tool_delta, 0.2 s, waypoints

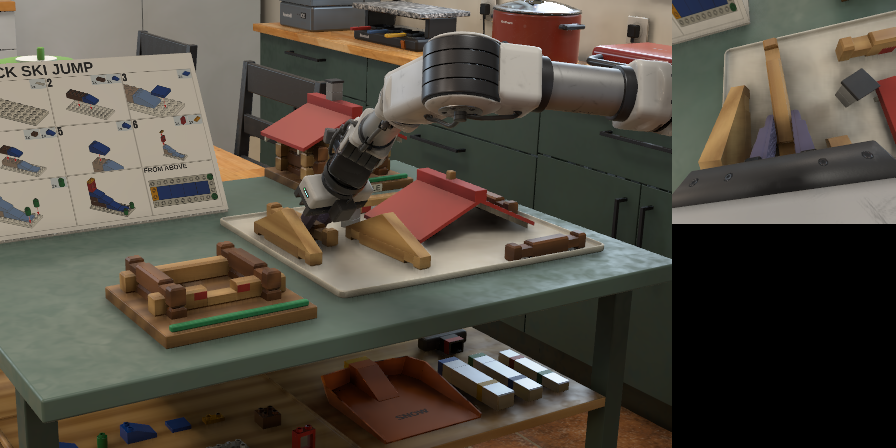R -29 519 1747, -36 75 55, 84 0 55, 21. Base. Camera 545, 1 28 96, 100 -2 0

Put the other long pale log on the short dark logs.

R544472431513500485479 B500500500
